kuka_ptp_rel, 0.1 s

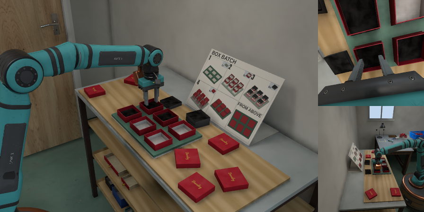R joints -21 14 89 0 76 -82, 748 267 72, 0 0 -100, -97 -23 0, 44. Camera 348 -932 780, 30 81 -50, 94 -34 0

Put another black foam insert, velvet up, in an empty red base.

PTP_REL {A1 0.10, A2 1.35, A3 -2.64, A4 0.00, A5 1.30, A6 -0.10}
GRIP(83.1)
